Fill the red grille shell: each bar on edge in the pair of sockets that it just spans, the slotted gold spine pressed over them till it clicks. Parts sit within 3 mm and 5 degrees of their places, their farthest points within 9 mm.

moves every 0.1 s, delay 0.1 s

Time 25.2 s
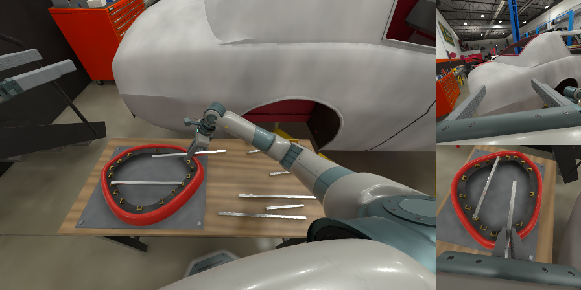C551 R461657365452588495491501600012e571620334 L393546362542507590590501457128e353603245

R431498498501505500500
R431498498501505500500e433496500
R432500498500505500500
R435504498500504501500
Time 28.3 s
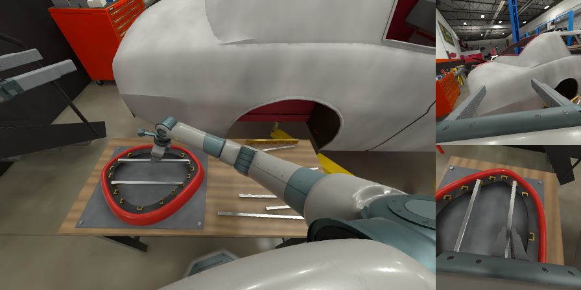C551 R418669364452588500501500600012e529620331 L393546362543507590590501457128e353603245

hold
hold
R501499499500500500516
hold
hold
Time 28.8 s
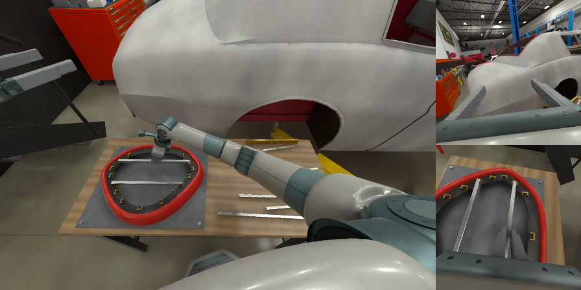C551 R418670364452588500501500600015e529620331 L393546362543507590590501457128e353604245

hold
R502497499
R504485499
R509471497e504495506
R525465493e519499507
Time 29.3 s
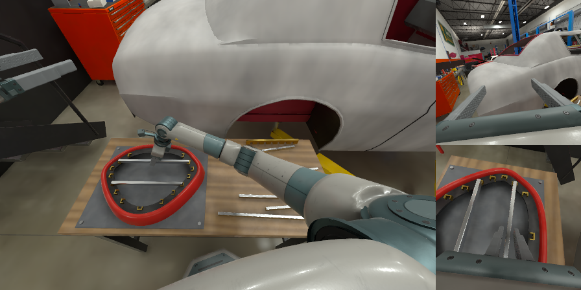C551 R418669364452588500501500600028e529620331 L393546362543507590590501457128e353604245

R543468487e536505506
R557478483e550510503
R564486480499500499500e557513499
R567493479499501499500e559513495
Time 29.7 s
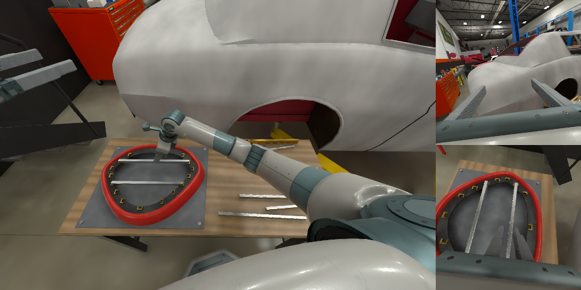C551 R430658361452588501501499600028e540621333 L393546362543507590590501457128e353604246

R568498479e561511492
R568500479e562509489
R568500479
R568500479499500499500
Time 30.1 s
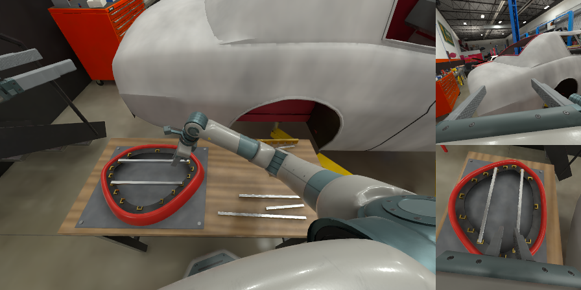C551 R454657353453588501502500600028e566626329 L393546362543507590590501457128e353603245

R568500479
R568500479
R568500479500500499495
R568500479
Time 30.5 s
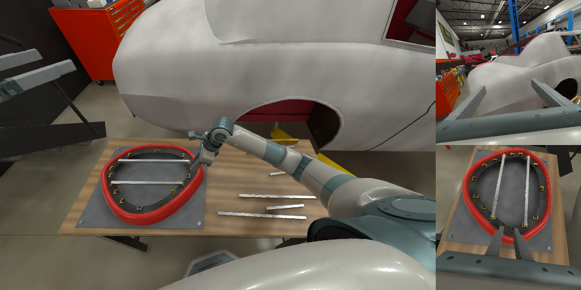C551 R477657347453588501502500600028e588625323 L393546362543507590590501457128e353603245

R567500479500500499500
R567500479
R567500479499501499500
R567500480
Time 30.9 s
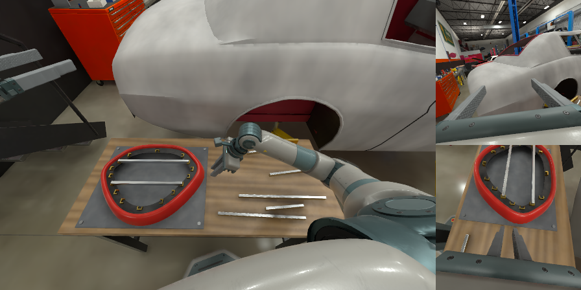C550 R496657341454589502503499600023e606621317 L393546362543507590590501457128e352604246

R566500479
R566500479500500499500
R566500479
R565501477500500498500
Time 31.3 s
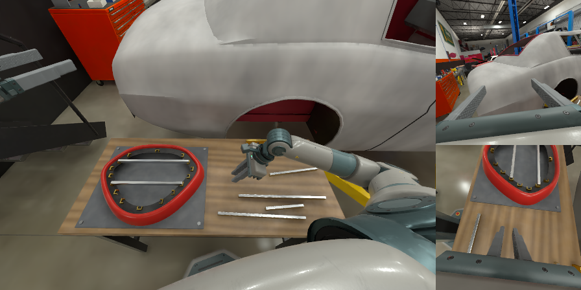C550 R521657334454589502504500600023e634604302 L393546363543507590590501457128e352604246

R563503473
R557508466
R548514459
R529521451
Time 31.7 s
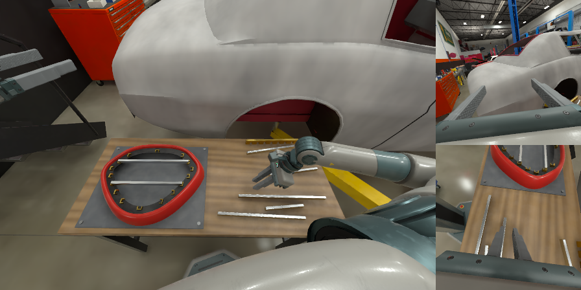C550 R542659324456590502504500600023e651579292 L392546363543507590590501457128e352604246

R509526447500501499500
R494527450
R488524458
R491515473500500500500
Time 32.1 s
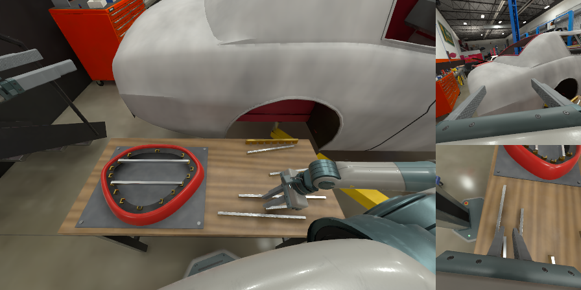C550 R546666310456590503505500600023e653578287 L392546363543507590590501457128e352604246

hold
R499502495
hold
hold
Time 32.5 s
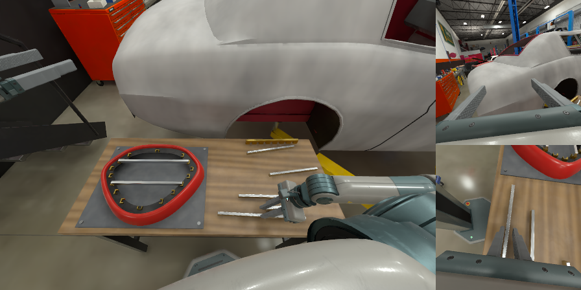C550 R544670303456590503505500600023e652584284 L392546363543507590590501457128e352604246

hold
hold
hold
R499500499
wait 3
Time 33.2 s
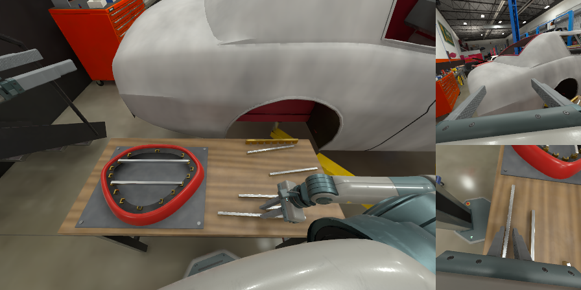C550 R544671303456590502505500600023e652584284 L392546363543507590590501457128e352604246

R500508499
R500517498499500500500
R500523498
R500523498
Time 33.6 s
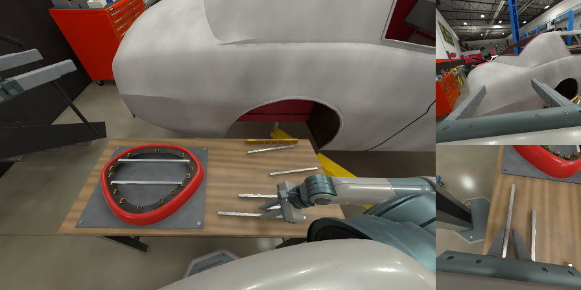C550 R544674303456590502505500600023e651588283 L392546363543507590590501457128e352604246

R500519499
R500514498
R500508499
hold
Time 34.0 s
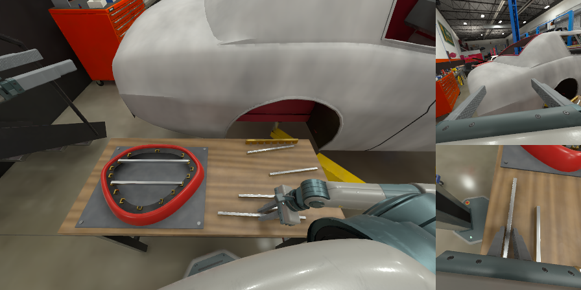C550 R543680303456590501505501600023e650591281 L392546363543507590590501457128e352604246

hold
R500500499501500500477
hold
R500499499
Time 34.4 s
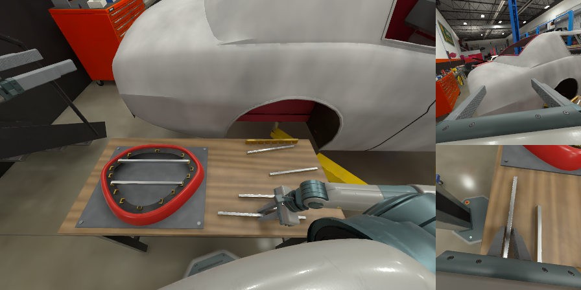C550 R543681303456590502505501600022e650592281 L392546363543507590590501457128e352604246

R500499499500500500500
hold
hold
R504490508
R507479517
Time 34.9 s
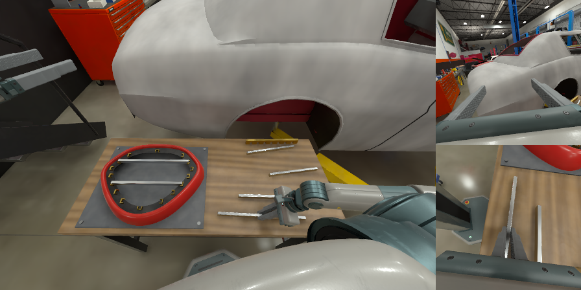C550 R544681303456590502505500600012e650591281 L392546363543507590590501457128e352604246

R511466529
R512458536
R506453541
R495453542
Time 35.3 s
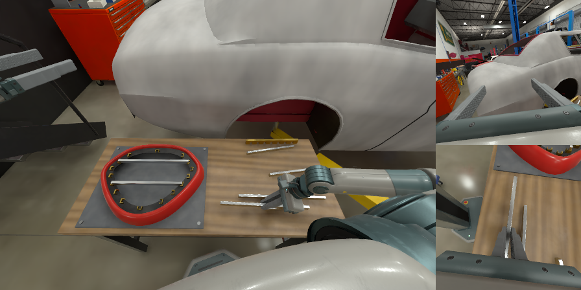C550 R547669315456590502505500600012e652579288 L392546363543507590590501457128e352604246

R475461537
R458471531
R443482523500499501500
R437489518
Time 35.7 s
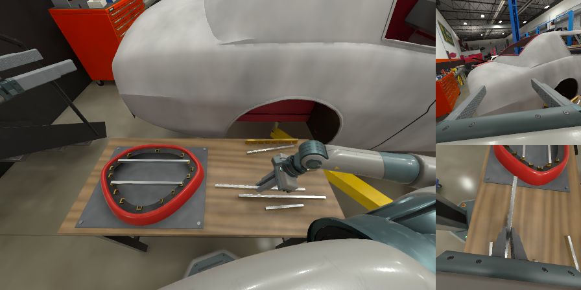C550 R536658326457590501505501600012e644592296 L392546363542507590590501457128e352604246

R433494513
R432496510
R432498509501499500500
R433498509
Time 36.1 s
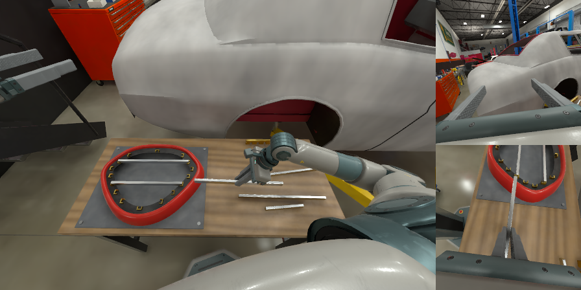C551 R516657330456590501504501600012e628610304 L393546363542507590590501457128e352603246

R433498509
R433498509
R433498508
R433498509
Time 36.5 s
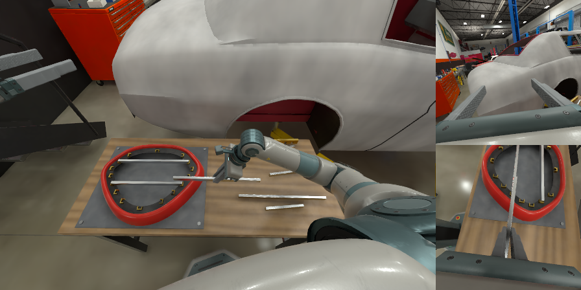C551 R493657333457590501503500600012e604624315 L393546363542507590590501457128e352603246

R433498508501499501500
R434498509
R434498509
R434498509
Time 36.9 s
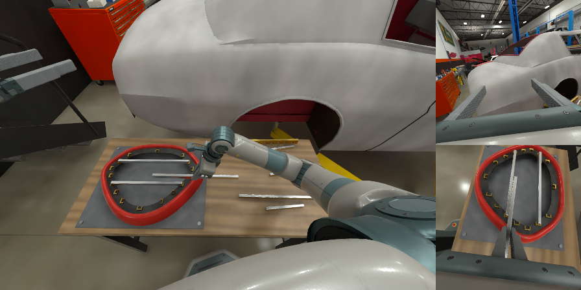C551 R468657337457590501502500600012e574629324 L393546363542507590590501457128e353603246

R434498509
R434497509500499501500
R435498509
R435499509e437491504
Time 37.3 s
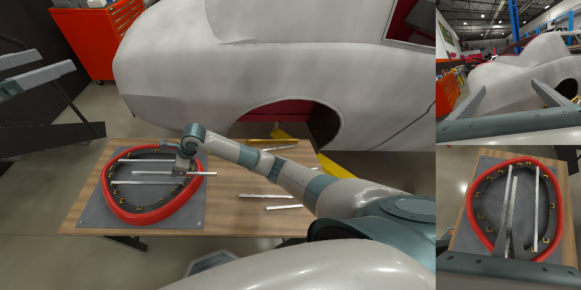C551 R448657340457590500501500600012e557629327 L393546362542507590590501457128e353603246

R435501509e438490501
R437504509e441489498
R448510507
R462515505
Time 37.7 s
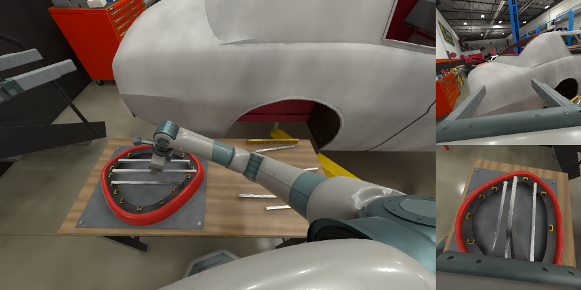C551 R423659343457590500501501600012e532624328 L393546362542507590590501457128e353603246

R479513503
hold
hold
hold
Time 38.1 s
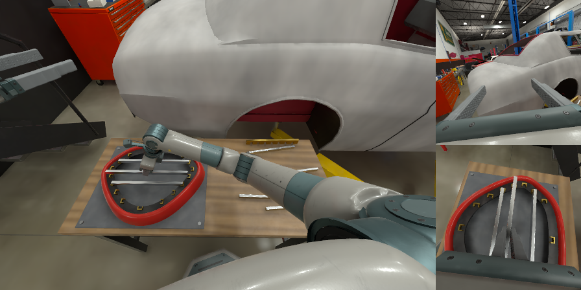C551 R418662344456590500501500600012e528624326 L393546362543507590590501457128e353603246

hold
hold
hold
hold
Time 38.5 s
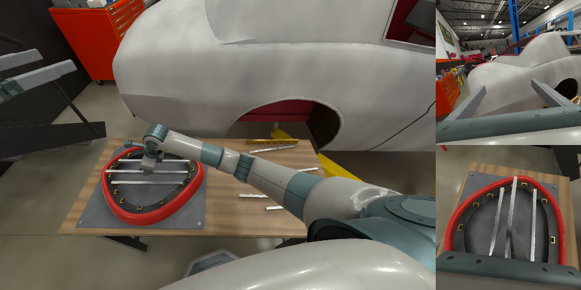C551 R418662344456590500501500600012e528624326 L393546362543507590590501457128e353604246

R503498500
hold
hold
hold
R501498499
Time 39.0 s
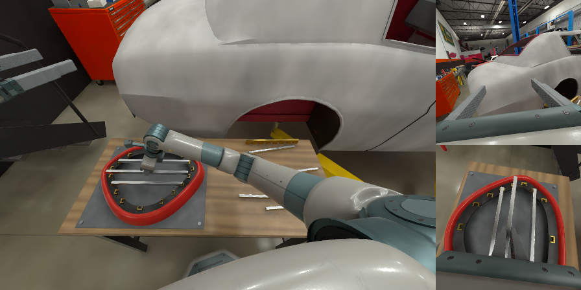C551 R418662344456590500501500600012e528624326 L393546362543507590590501457128e353604246

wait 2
R501502499
R501506499500499500500
R502509499
R502509499
R502509499
